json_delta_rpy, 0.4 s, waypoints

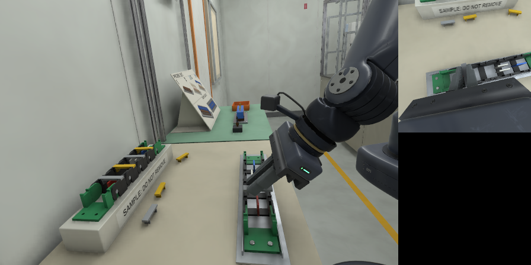R 517 77 949, 58 -35 -74, -29 -93 22, 12. Base. Camera 641 441 1179, -8 -95 -30, -99 12 -11

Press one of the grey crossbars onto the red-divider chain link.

{"arm": {"position": {"x": -0.4, "y": -0.8, "z": -10.1}, "rotation": {"roll": 0.2, "pitch": 0.1, "yaw": 0.0}, "grip": 0.00}}
